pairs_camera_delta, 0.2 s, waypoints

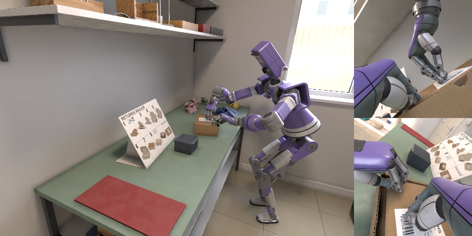R 254 7 1525, -2 94 34, -64 25 -73, 0, tips 16 48 121, 22 51 126, 7 48 124, -12 50 122. L 266 40 1458, -80 51 33, 58 80 18, 0, tips 13 -50 122, 22 -51 126, 3 -52 126, -13 -47 122. Base. Camera 1410, 2 -94 -34

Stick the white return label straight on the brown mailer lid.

R: position x=-28 y=+0 z=+5 rotation rx=+0.1 ry=+0.1 rz=+0.0 thumb thumb_x=+4 thumb_y=+29 thumb_z=-18 index index_x=-4 index_y=-24 index_z=-12 middle middle_x=-2 middle_y=-9 middle_z=-5 ring ring_x=+0 ring_y=+0 ring_z=+0 | L: position x=-1 y=+5 z=+0 rotation rx=-0.2 ry=-0.1 rz=-0.4 thumb thumb_x=+3 thumb_y=+1 thumb_z=+0 index index_x=-1 index_y=+6 index_z=-2 middle middle_x=+1 middle_y=+4 middle_z=-2 ring ring_x=+0 ring_y=+1 ring_z=-1 | base forward=+0 left=+0 turn_left=+0.0
